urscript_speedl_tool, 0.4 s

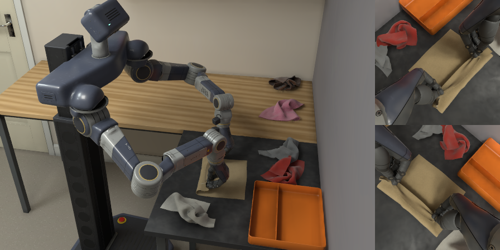R 70 1081 1297, -53 82 20, 84 54 5, 0, tips 13 49 122, 21 51 126, 3 51 125, -12 48 122, -27 49 110. L 97 1079 1457, -57 82 3, -75 -53 39, 0, tips 12 -51 122, 22 -47 124, 2 -51 125, -12 -47 122, -28 -49 109. Base. Camera 1129, -1 54 84, 100 1 0

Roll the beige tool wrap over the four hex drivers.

speedl(in_tool([0.000, 0.000, 0.000, 0.00, 0.00, 0.00]), a=5) # right
rq_move(255) # right
set_thumb([0.000, 0.000, 0.000]) # right
set_index([0.000, 0.000, 0.000]) # right
set_middle([0.000, 0.000, 0.000]) # right
set_ring([0.000, 0.000, 0.000]) # right
set_little([0.000, 0.000, 0.000]) # right
speedl(in_tool([0.000, 0.000, 0.000, 0.00, 0.00, 0.00]), a=5) # left
rq_move(255) # left
set_thumb([0.000, 0.000, 0.000]) # left
set_index([0.000, 0.000, 0.000]) # left
set_middle([0.000, 0.000, 0.000]) # left
set_ring([0.000, 0.000, 0.000]) # left
set_little([0.000, 0.000, 0.000]) # left
set_base([0.000, 0.000, 0.000])
